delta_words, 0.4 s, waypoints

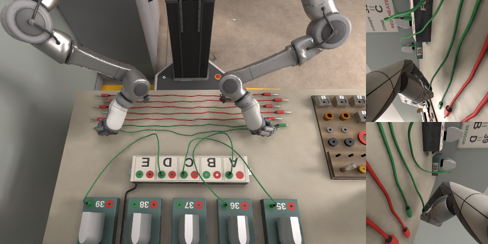R -343 803 331, -82 57 1, -1 0 -100, 0, tips 17 39 135, 17 62 136, 6 48 75, -11 44 66. L 292 803 321, 82 57 -1, 1 1 100, 0, tips 17 -39 135, 18 -62 136, 7 -47 76, -11 -43 69. Base. Camera 844, -3 92 40, 100 4 0

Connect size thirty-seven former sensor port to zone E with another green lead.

R right 1 tipaway 0t501507498i501493498m500500497r500501498 L right 0 cw 1t500493498i501507498m500500496r500499497 B500500500
